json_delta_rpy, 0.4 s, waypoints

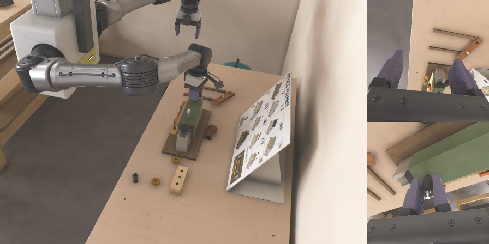R 526 30 143, 1 0 -100, -27 -96 0, 19. L 420 321 249, 0 0 -100, 100 -1 0, 75. Base. Camera 716 -1164 989, -15 76 -63, 97 24 6

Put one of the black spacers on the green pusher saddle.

{"right": {"position": {"x": 0.0, "y": -0.1, "z": -9.9}, "grip": 0.00}, "base": {"forward": 0.1, "left": 0.1, "turn_left": 0.0}}
